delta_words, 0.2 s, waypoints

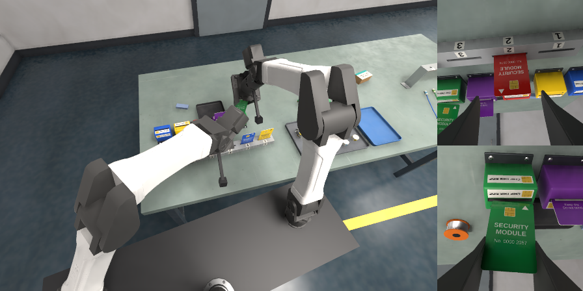R 94 569 567, -22 83 52, -97 -12 -22, 53. L -19 577 358, -18 75 63, -96 0 -27, 70. Camera 1493, 0 84 54, 100 0 0

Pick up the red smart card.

R down 4 tipaway 2 close 3 L up 1 tipaway 0
